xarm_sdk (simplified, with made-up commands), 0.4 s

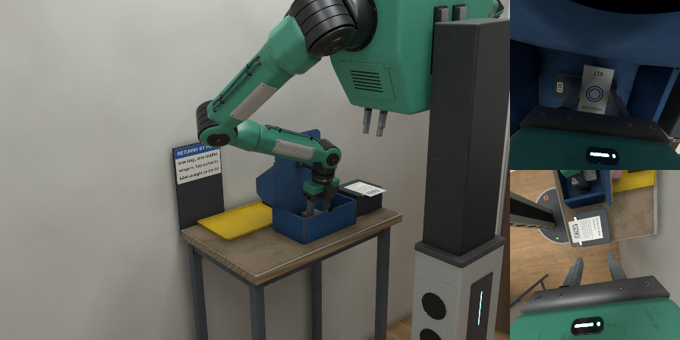R 383 -277 249, -1 21 -98, 100 0 -1, 46. L 373 -18 36, 19 -1 -98, -1 -100 1, 51. Base. Camera -746 1044 699, 76 -57 -32, -61 -79 -4
right.set_servo_cartesian([382.8, -276.9, 248.9, -179.4, -12.2, 90.1])
right.set_gripper_position(356)
left.set_servo_cartesian([373.0, -18.3, 36.3, 179.4, -10.9, -0.2])
left.set_gripper_position(397)
base.move(0.0, 0.0, 0.0)

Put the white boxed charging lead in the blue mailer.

right.set_servo_cartesian([382.9, -276.9, 249.2, -179.4, -12.2, 90.1])
right.set_gripper_position(413)
left.set_servo_cartesian([372.5, -17.6, 34.5, 179.5, -10.9, -0.1])
left.set_gripper_position(512)
base.move(0.1, 0.0, 0.0)
